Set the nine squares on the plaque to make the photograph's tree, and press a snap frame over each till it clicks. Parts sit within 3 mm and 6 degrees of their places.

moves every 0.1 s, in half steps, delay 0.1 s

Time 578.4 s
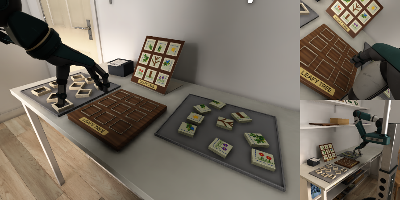C530 R458550341500600500566500575096t515488623i521606624m504606625e469420348

hold
Rm500498500
Ri498500500m500481499
Ri496500500m500456485
Ri495500500m501446462
Rm502460457
Ri498500500m502483470
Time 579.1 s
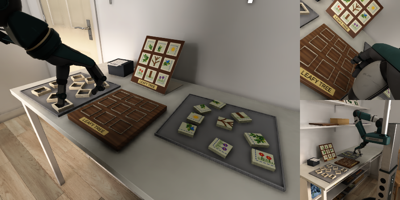C530 R458550341500600500566500575080t515488623i517606624m504560608e469420348

Rm501496488
Rm500499494
Rt500501500i500499500m500500495
R519506508500500497500t500512501i500489501
R546514521500500493500t500513501i500487501
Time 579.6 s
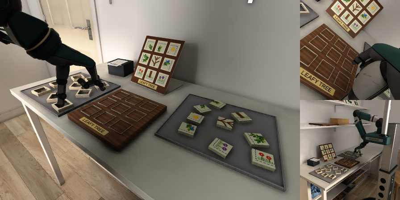C530 R458550341500600500566500575071t515488623i516605624m506543576e469420348

R581522535499500488500t500514501i500486501
R615528547498500484500t500503500i500497500
R636526548496500481500t500513500i500487500m500500499
R645520544493498480500t500505500i500496500m500500501
R651510535493498480500t500515500i500486500m500500499
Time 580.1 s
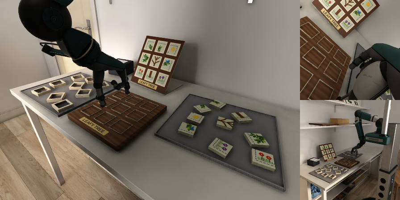C530 R481556350511599499565494575046t515505625i516587625m506544574e476420342

R653502528491498482500t500499500i500502500m500500501
R654494520490498483500
R655488514487496482500
R655480507485494484500
R653472501484494485500
